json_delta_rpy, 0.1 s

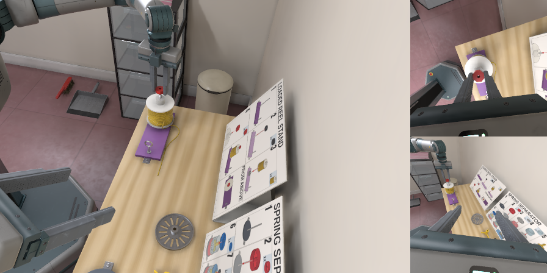R 523 -452 1222, 53 62 -57, 76 -65 0, 100. L 601 135 968, 0 0 -100, 95 -32 0, 31. Base. Camera 667 -726 1668, 9 68 -73, 99 -2 10

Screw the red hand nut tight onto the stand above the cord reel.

{"left": {"position": {"x": -0.4, "y": 0.5, "z": -2.4}, "grip": 0.00}}
